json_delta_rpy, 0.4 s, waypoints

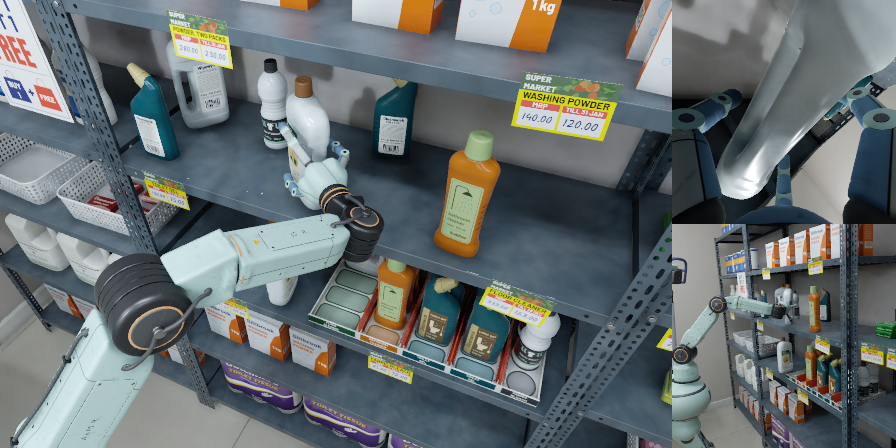R 665 -107 510, 67 75 3, -75 67 -1, 116, tips 0 -60 146, 60 34 146, -60 35 147. Base. Camera -40 -498 1071, 66 30 -69, 41 -91 0

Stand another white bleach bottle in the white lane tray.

{"arm": {"position": {"x": -23.2, "y": -25.7, "z": 0.0}, "grip": 0.79, "thumb": {"thumb_x": 0.0, "thumb_y": -4.0, "thumb_z": 0.0}, "index": {"index_x": -3.9, "index_y": -1.7, "index_z": 0.0}, "middle": {"middle_x": 3.4, "middle_y": -2.3, "middle_z": 0.0}}, "base": {"forward": 0.0, "left": -0.1, "turn_left": 0.0}}
